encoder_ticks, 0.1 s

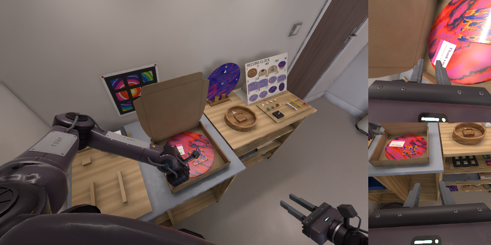R joints 3 102 -65 122 18 13 58, 366 -288 1002, 58 58 -58, 71 -71 0, 38. L joints 60 39 -107 108 -36 -86 85, 473 174 939, 74 32 -59, -36 -56 -75, 24. Torso joints 872. Base. Head 17 49. Camera 127 24 1580, 63 20 -75, 30 -95 0
2077,3209,1311,3441,2254,2199,2708,38,2733,2496,832,3282,1634,1072,3021,24,872,0,0,2048,2244,2603

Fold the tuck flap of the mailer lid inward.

2078,3206,1314,3437,2250,2201,2710,38,2731,2494,836,3278,1633,1073,3018,24,872,7,-18,2081,2245,2603
